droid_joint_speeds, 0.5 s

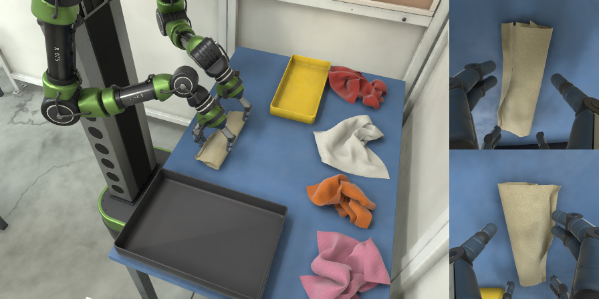R joints -27 -24 128 -22 -66 -149, 369 -124 52, 7 -1 -100, -100 4 -7, 74, tips 0 -46 145, 12 45 147, -12 45 147. L joints -45 -14 121 -30 -74 -138, 371 20 53, 7 1 -100, 100 -3 7, 74, tips 0 46 146, 12 -45 146, -12 -45 146. Torso joints 638. Base. Camera 672 -813 892, -24 61 -75, 93 37 0

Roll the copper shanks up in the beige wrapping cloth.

[0.03, 0.10, -0.05, 0.08, -0.11, -0.07, 0.41, 0.000, 0.000, 0.000, 0.000, 0.000, 0.000, 0.000, 0.000, 0.000, 0.05, 0.11, -0.07, 0.09, -0.08, -0.08, 0.41, 0.000, 0.000, 0.000, 0.000, 0.000, 0.000, 0.000, 0.000, 0.000, 0.000, 0.000, 0.000, 0.000]
